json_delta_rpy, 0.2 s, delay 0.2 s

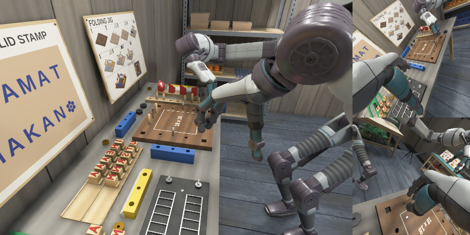R 637 -90 101, -2 6 -100, -34 94 7, 19, tips 21 38 153, 34 78 155, 9 78 154. L 712 339 212, 0 0 -100, -50 86 0, 119, tips 22 14 152, 30 -130 154, 6 -130 154. Camera 893 695 479, -14 -86 -50, -99 15 1

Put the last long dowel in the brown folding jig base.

{"right": {"position": {"x": 5.4, "y": -36.4, "z": 1.9}, "rotation": {"roll": 0.2, "pitch": 0.1, "yaw": -14.9}}, "left": {"position": {"x": -0.1, "y": 0.0, "z": 0.0}}}
